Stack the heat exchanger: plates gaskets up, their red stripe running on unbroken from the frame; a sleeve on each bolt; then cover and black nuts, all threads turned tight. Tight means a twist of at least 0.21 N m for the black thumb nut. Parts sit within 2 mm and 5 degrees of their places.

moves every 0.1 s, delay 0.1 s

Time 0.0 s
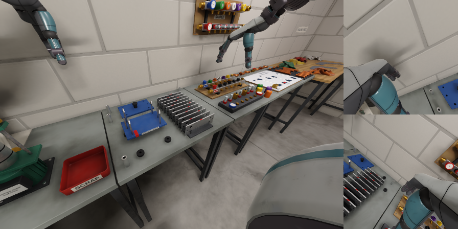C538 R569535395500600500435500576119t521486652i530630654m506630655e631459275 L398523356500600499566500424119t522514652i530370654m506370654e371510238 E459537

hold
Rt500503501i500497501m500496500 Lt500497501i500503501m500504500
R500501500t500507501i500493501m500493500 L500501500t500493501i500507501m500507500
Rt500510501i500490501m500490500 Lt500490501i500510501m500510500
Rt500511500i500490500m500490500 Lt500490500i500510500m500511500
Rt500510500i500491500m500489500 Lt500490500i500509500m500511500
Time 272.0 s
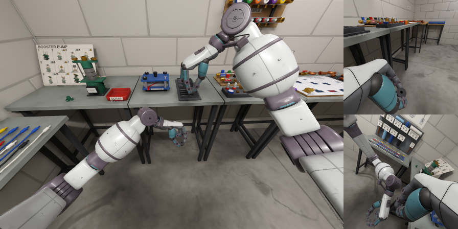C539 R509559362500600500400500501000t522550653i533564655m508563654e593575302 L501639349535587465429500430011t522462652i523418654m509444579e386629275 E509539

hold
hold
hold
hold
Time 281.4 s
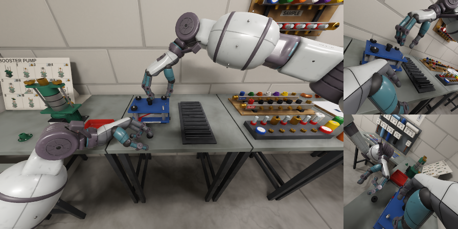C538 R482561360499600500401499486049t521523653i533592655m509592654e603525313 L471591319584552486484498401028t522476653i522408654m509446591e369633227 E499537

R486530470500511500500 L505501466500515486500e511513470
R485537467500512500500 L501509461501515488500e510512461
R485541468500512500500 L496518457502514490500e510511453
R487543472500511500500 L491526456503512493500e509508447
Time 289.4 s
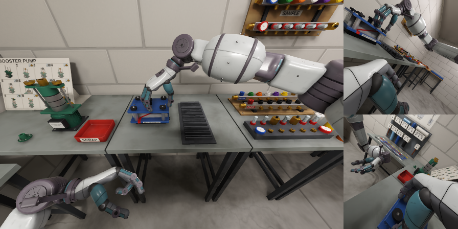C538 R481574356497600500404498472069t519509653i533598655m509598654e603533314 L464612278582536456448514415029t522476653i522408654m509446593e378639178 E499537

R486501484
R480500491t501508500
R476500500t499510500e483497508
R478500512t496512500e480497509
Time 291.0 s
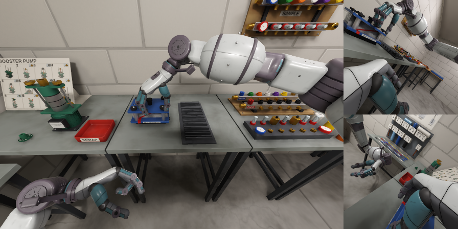C538 R475575352498600500404498472068t527510653i533599655m509598654e601533314 L464612278582536456448514415029t522476653i522408654m509446593e378639178 E499537

R485500518t495510500e482499508
R498501524t493507500e489500505
R510501522t491501499e498502501
R519501514t491495500e508504497
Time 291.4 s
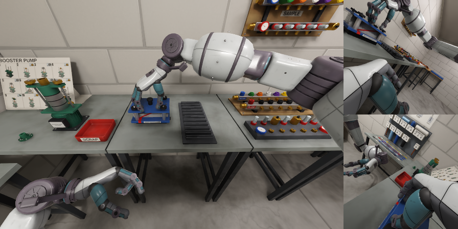C538 R472574359498600500404498472050t527528653i533599655m509598654e595532317 L464611278582536456448514415029t522476653i522408654m509446593e378639178 E499537

R523501503t492489500e516502493
R521501492t497486501
R514500484t503486501
R504500478t507491501
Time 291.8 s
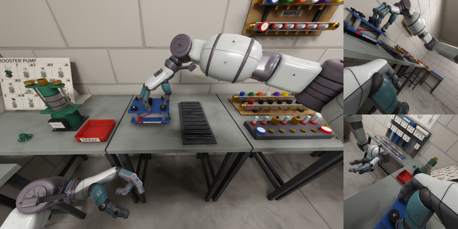C538 R480575358498600500404498471062t513516652i533599655m509598654e601533314 L464612278582536456448514415029t522476653i522408654m509446593e378639178 E499537

R493500479t509497501
R483500485t508502501
R478500495t505506501e485495507
R477500506t502509501e480495509
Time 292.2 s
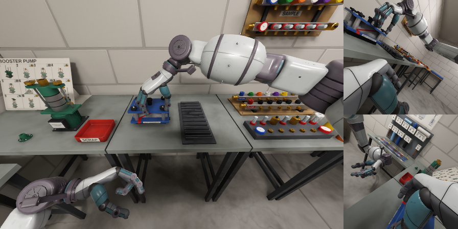C538 R475575352498600500404498472070t527508653i533599655m509598654e600533315 L464612278582536456448514415029t522476653i522408654m509446593e378639178 E499537

R482500516t497511500e480499509
R494501524t493509500e485504507
R507502526e494503503
R518502518t488497500
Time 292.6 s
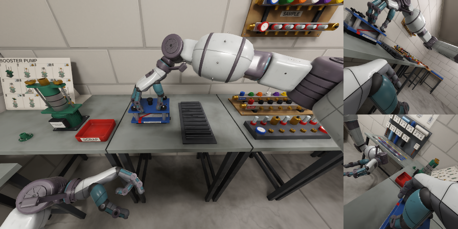C538 R471574358498600499404498472052t529526653i533599655m509598654e595532318 L464611278582536456448514415029t522476653i522408654m509446593e378639179 E499537

R521501509t490491500
R514501503t495488500
Rt499489500
R500500500t501492500
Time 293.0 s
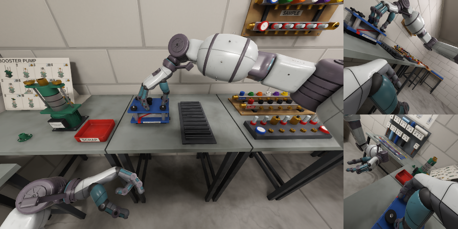C538 R477574361497600500404497471060t516518653i533599655m509598654e597533316 L464611278582536456448514415029t522476653i522408654m509446593e377639178 E499537

Rt504499501
Rt504502501
R501500500t504503500
R506500494
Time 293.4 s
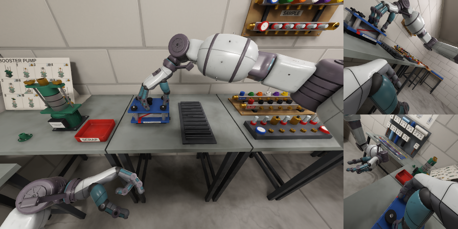C538 R477574361498600500404498471061t519517653i533599655m509598654e597533316 L464611278582536456448514415029t522476653i522408654m509446593e378639178 E499537

R512499487
R509499480t504502500
R500499476t505503500e510498495
R488500480t506505501e499494500
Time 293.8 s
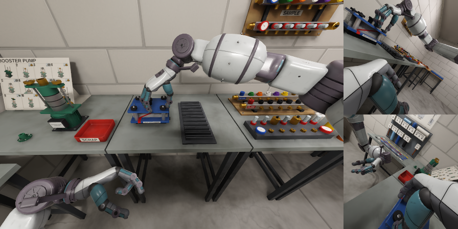C538 R480574356498600500404498471064t519514653i533599655m509598654e602534314 L464611278582536456448514415029t522476653i522408654m509446593e377639178 E499537

R479500487
R476500499t501507500
R477501510t498507500
R487501521t495505499
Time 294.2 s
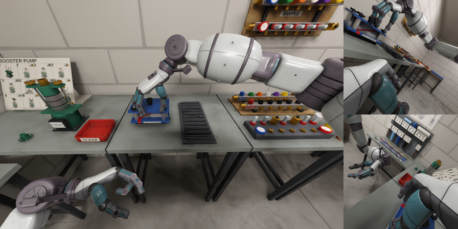C538 R473574352498600500404498472059t528519654i533599655m509598654e599532316 L464611278582536456448514415029t522476653i522408654m509446593e378639179 E499537

R500501526t494501499e489502505
R513500521t495497500e502500499
R522500511t497494500e512501495
R524500498t499492501e519503492
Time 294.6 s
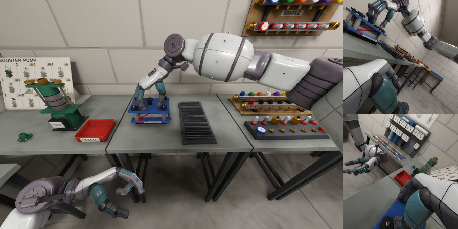C538 R474574361498600499404498471054t520525653i533599655m509598654e595533317 L464611278582536456448514415029t522476653i522408654m509446593e378639178 E499537

R522500487t501492501e522501490
R512500479t505493501e520498490
R500499475t506497500e513498493
R487500479t505500500e500499500
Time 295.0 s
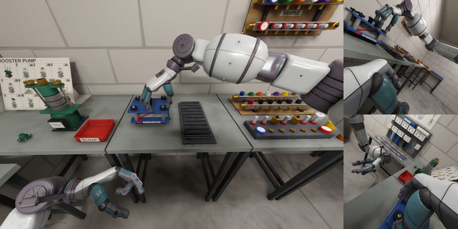C538 R480574354497600500404498471064t520514653i533599655m509598654e603533313 L464611278582536456448514415029t522476653i522408654m509446593e377639178 E499537

R478500487t503502500e490498505
R475501500t501503500e481498509
R477500512t499504500e476499511
R488501522t496504500e482502508
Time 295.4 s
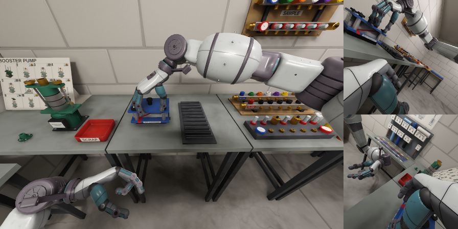C538 R472574352498600500404498472064t529515653i533599655m509598654e599532315 L464611278582536456448514415029t522476653i522408654m509446593e378639178 E499537

R501501528t492504500e489503505
R514501524t491499500e502503499
R524502515t493495500e512504495
R521500506t496494500
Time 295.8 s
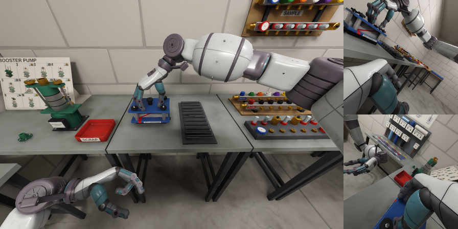C538 R474574361498600499404498472055t520523653i533599655m509598654e594533317 L464611278582535456449514415029t522476653i522408654m509446593e378639178 E499537

Rt499495500
Rt501497500
Rt503499500
Rt503501500
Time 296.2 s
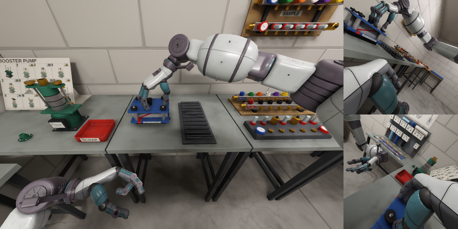C538 R477575362497600500404498471061t519517653i533599655m509598654e597534316 L464612278582536456448514415029t522476653i522408654m509446593e378639178 E499537

Rt502501500
R501500500
R501500500
Rt502501500
hold
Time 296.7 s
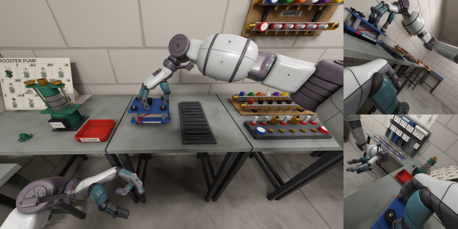C538 R477575362498600500404498471061t521518653i533599655m509598654e597534316 L464611278582536456448514415029t522476653i522408654m509446593e378639178 E499537

hold
R517500495t501500500i500497500m500497500
R531501490i500495500m500495500e529502486
R525501492500503500500i500495500m500495500e524500488
R509501497499505500500i500495500m500495500e511498494
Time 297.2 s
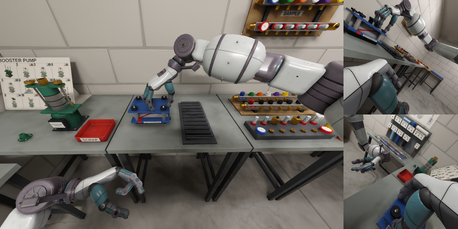C538 R484575360498600500404498471058t522518653i533596655m509596654e604534313 L464611278582535456449514415029t522476653i522408654m509446593e378639178 E499537

R499501500499504500500i500495500m500495500
Ri500495500m500495500
Ri500495500m500495500
Ri500495500m500495500
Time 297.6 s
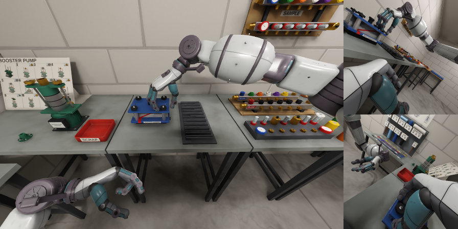C538 R486575359497600499403497477051t522518653i533590655m509589654e607533312 L464611278582536456449514415029t522476653i522408654m509446593e378639178 E499537

R500500500i500495500m500495500
Ri500495500m500495500
Ri500495500m500495500
Ri500495500m500495500
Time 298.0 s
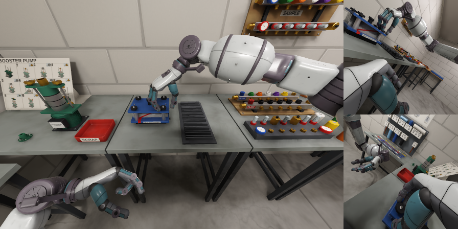C538 R486575359497600499403497477045t522518653i533583655m509583654e607533312 L464611278582536456448514415029t522476653i522408654m509446593e378639178 E499537

Ri500495500m500495500
Ri500497500m500500499
Rt500510500i500497499m500497499
Rt501519498i499493497m499493497
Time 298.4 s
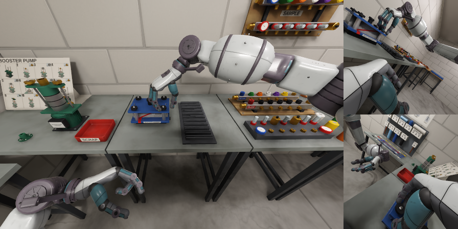C538 R486575359497600499403497477041t522518653i533579655m509579655e607533312 L464611278582536456448514415029t522476653i522408654m509446593e378639178 E499537

Rt501528495i498488496m499488496
R501500500500503500500t501523494i498488496m499488495
R502500501500517500500t501519495i498484496m500485495
R502500500500532500500e522481485
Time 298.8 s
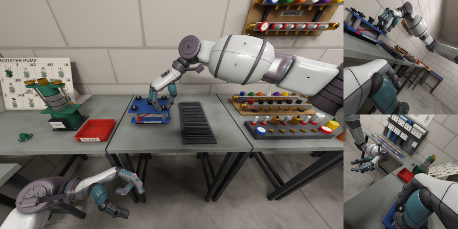C538 R486575359498600499402497481020t522536651i533576654m508576654e609532310 L464611278582536456448514415029t522476653i522408654m509446593e378639178 E499537

R502500500501537500500t503519495m499484495
R503500501501536500500t506520494m498483493
R503500501501535500500
R503501501501535500500e506472490
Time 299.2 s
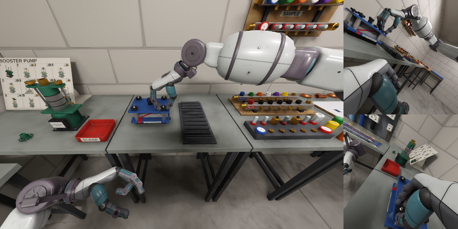C538 R485575359498600501404498526020t518535652i534573654m509577655e614525306 L464611278582536456449514415029t522476653i522408654m509446593e378639178 E499537

R503501501501535500500
R503501501500535500500t507522494i497486496m499478492e499499501
R504501502500536500500e493508507 Le501499500
R505502503501539500500t508522494m499476490e484496509
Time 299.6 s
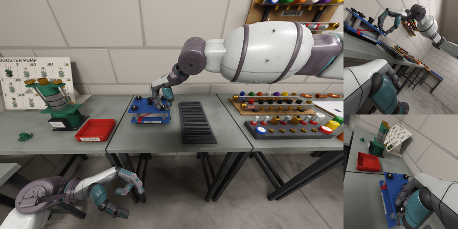C538 R485575358498600502433497574016t521537651i534569654m509579656e614518305 L464611278582536456448514415029t522476653i522408654m509446593e378639179 E499537

R505502503501542499500
R505503502500546499500
R507503502500549499500t499518494i498491496m496477491e457484518
R508504501500551498500e452481518
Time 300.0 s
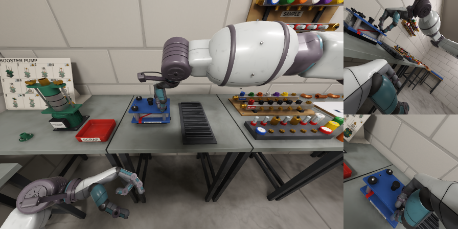C538 R484575359498600503488497599009t527542651i532563652m512580657e601513311 L464612278582535456448514415029t522476653i522408654m509446593e379639178 E499537

R508504499500543497500
R508504499499524497500
R509504498499509498500
Rt500520493i499496499m497473488
